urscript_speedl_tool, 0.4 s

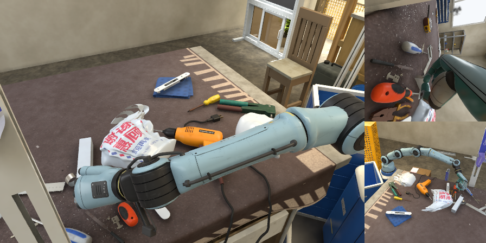R -209 570 438, -19 70 68, -97 -2 -25, 0, tips 20 46 128, 22 65 130, 8 53 80, -11 49 71, -25 48 64. Camera 627, 0 62 79, 100 0 0

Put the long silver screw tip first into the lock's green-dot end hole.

speedl(in_tool([-0.106, -0.031, -0.022, 0.02, 0.18, 0.14]), a=5)
rq_move(255)
set_thumb([0.000, 0.000, 0.000])
set_index([0.000, 0.000, 0.000])
set_middle([0.000, 0.000, 0.000])
set_ring([0.000, 0.000, 0.000])
set_little([0.000, 0.000, 0.000])
